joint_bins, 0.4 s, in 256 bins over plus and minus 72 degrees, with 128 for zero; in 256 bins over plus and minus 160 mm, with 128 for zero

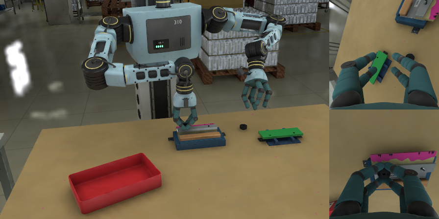R joints 68 28 -82 106 70 -93 2, 408 -52 841, 0 0 -100, 27 96 0, 0, tips 19 -7 129, 19 7 130, -19 5 130, -19 -7 130. L joints 44 79 -59 133 54 -50 69, 464 212 897, 55 -30 -78, -83 -24 -50, 33, tips 19 24 131, 19 -24 131, -19 -24 131, -19 24 131. Torso joints 662. Base. Camera 1438 -458 1412, -87 28 -42, 32 94 -5

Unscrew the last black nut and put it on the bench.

135 129 121 128 133 133 45 0 128 128 128 128 128 128 128 128 128 128 128 128 128 128 128 128 128 128 128 74 128 128 128 128 128 128 128 128 128 128 128 128 127 128 128 128
